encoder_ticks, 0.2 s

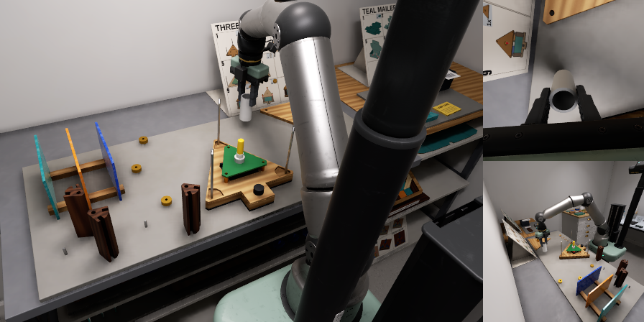R joints 8 36 -9 78 6 67 55, 621 -143 110, 0 0 -100, -95 -30 0, 36. Torso joints 462. Base. Camera -210 366 660, 66 -40 -63, -48 -88 6
2141,2455,1947,2930,2111,2813,2674,36,462,0,0,2048

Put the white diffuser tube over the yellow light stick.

2120,2381,1944,2994,2102,2822,2685,31,462,0,0,2048
